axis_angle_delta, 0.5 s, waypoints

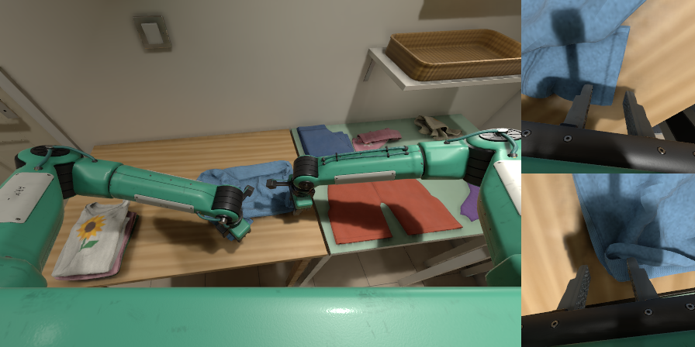R 488 -119 34, 7 2 -100, 99 16 7, 47. L 389 85 30, 3 2 -100, -68 -73 -4, 39. Base. Head 0 53. Camera 130 0 693, 60 0 -80, 0 -100 0

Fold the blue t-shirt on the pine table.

right position: 0.0 0.1 -1.2; rotation: 0.53 -0.84 0.10 0.1
left position: -0.1 0.0 -1.2; rotation: -0.91 -0.40 0.04 0.1
base: 0.0 0.0 0.0
head: -0.1 0.0
